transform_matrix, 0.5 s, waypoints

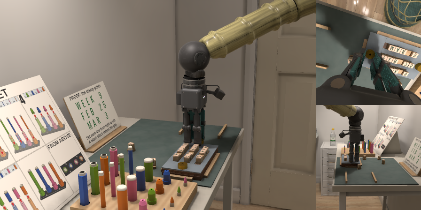R 665 74 836, 0 0 -100, -63 78 0, 23. Camera -220 688 1236, 84 -47 -27, -49 -87 -3
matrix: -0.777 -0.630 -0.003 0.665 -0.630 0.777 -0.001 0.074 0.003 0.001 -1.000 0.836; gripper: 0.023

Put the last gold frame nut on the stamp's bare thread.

matrix: -0.782 -0.623 -0.003 0.665 -0.623 0.782 -0.001 0.074 0.003 0.001 -1.000 0.832; gripper: 0.021
